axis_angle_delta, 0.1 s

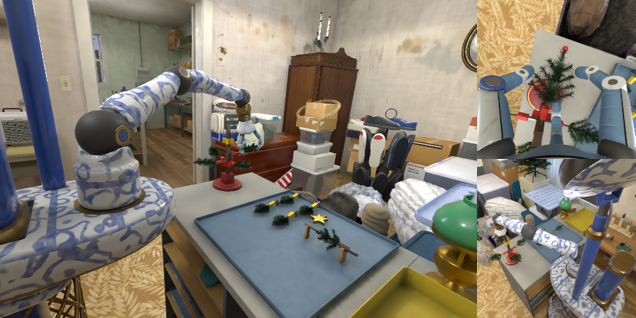R 695 247 171, 26 3 -97, -21 -97 -9, 74, tips 0 -48 146, 37 20 146, -40 23 146. Base. Camera 0 -619 456, 56 77 -29, 81 -58 5

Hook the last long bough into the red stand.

position: -0.3 0.0 -0.4; gripper: 6.0; thumb: 0.0 0.8 -0.1; index: -0.7 -0.6 -0.2; middle: 0.8 -0.7 -0.2
base: 0.0 0.0 0.0
